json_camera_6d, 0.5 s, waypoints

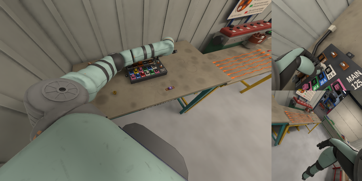R 585 154 113, 3 54 84, 87 -44 25, 81, tips 13 -10 103, 18 89 104, 3 90 105. L 143 -224 687, 2 53 85, 37 78 -49, 2, tips 14 -28 104, 16 -47 106, 6 -38 52. Base. Camera 556, -3 -54 -84
{"right": {"position": [0.585, 0.154, 0.113], "rotation": [-0.499, -0.719, 0.483, 0.866, -0.435, 0.247], "gripper": 0.081, "thumb": [0.013, -0.010, 0.103], "index": [0.018, 0.089, 0.104], "middle": [0.003, 0.090, 0.105]}, "left": {"position": [0.143, -0.224, 0.687], "rotation": [0.927, -0.325, 0.184, 0.374, 0.785, -0.495], "gripper": 0.002, "thumb": [0.014, -0.028, 0.104], "index": [0.016, -0.047, 0.106], "middle": [0.006, -0.038, 0.052]}, "base": [0.000, 0.000, 0.000]}

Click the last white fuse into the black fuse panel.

{"right": {"position": [0.585, 0.155, 0.112], "rotation": [-0.499, -0.720, 0.482, 0.866, -0.438, 0.242], "gripper": 0.081, "thumb": [0.013, -0.010, 0.103], "index": [0.018, 0.089, 0.104], "middle": [0.003, 0.090, 0.105]}, "left": {"position": [0.141, -0.224, 0.687], "rotation": [0.931, -0.316, 0.180, 0.364, 0.787, -0.498], "gripper": 0.000, "thumb": [0.016, -0.042, 0.100], "index": [0.016, -0.033, 0.100], "middle": [0.006, -0.038, 0.053]}, "base": [0.000, 0.000, -0.001]}
